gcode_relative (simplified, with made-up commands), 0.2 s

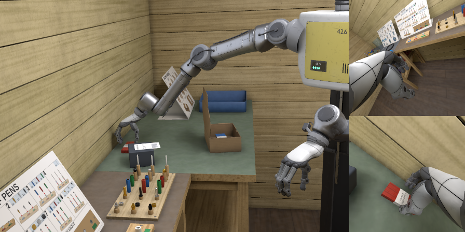R 445 -882 41, 2 -2 -100, 67 -74 3, 60, tips 12 13 134, 24 89 135, 6 89 135, -11 90 131. L 536 117 152, 9 -3 -100, -97 23 -9, 61, tips 12 -12 134, 25 -89 135, 7 -90 135, -11 -90 131. Base. Camera 1539 760 720, -63 -73 -27, -75 66 -5

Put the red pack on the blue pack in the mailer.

T1 G91 G1 X0.5 Y-1.0 Z-15.8 A0.0 B0.0 C0.0 S59.5
T2 G91 G1 X0.0 Y0.0 Z0.0 A0.0 B0.0 C0.0 S61.9
